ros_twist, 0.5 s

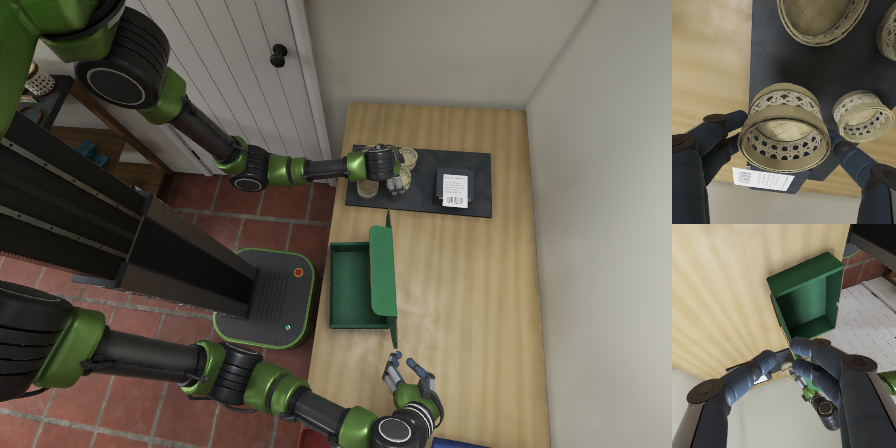R 618 -185 1079, -18 57 -80, -97 3 25, 13, tips 0 -16 145, 12 14 146, -12 15 146. L 576 355 921, 32 3 -95, -13 99 -1, 68, tips 0 44 145, 12 -42 147, -12 -40 146. Base. Camera 533 -165 1881, -13 33 -93, 99 15 -9

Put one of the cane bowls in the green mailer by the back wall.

right_twist: {linear: {x: -0.001, y: 0.000, z: 0.000}, angular: {x: 0.00, y: 0.00, z: 0.00}}
right_gripper: {position: 0.014}
right_thumb: {thumb_x: 0.000, thumb_y: 0.000, thumb_z: 0.000}
right_index: {index_x: 0.000, index_y: 0.000, index_z: 0.000}
right_middle: {middle_x: 0.000, middle_y: 0.000, middle_z: 0.000}
left_twist: {linear: {x: -0.169, y: -0.138, z: 0.032}, angular: {x: -0.04, y: -0.08, z: 0.02}}
left_gripper: {position: 0.053}
left_thumb: {thumb_x: 0.000, thumb_y: 0.000, thumb_z: 0.000}
left_index: {index_x: 0.000, index_y: 0.000, index_z: 0.000}
left_middle: {middle_x: 0.000, middle_y: 0.000, middle_z: 0.000}
cmd_vel: {linear: {x: 0.000, y: 0.000}, angular: {z: 0.000}}
